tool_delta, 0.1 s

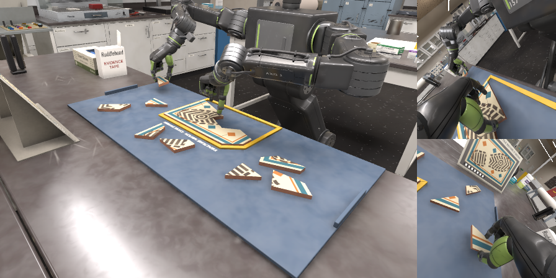R -177 342 1080, -3 100 0, -91 -2 -42, 18, tips 15 24 125, 15 69 125, 7 45 63, -10 42 56, -22 42 51. L 31 345 841, -9 98 16, 32 18 -93, 43, tips 15 -7 124, 15 -86 126, 6 -44 70, -10 -41 61, -22 -40 55. Base. Camera 399, 1 49 87, 100 -2 0

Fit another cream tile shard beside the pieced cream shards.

R500501501500500500485t501512498i502488497m500500500r500500500l501500500 L500500500500500500499t500500500i500500500m500501504r500502503l501501504 B500500500
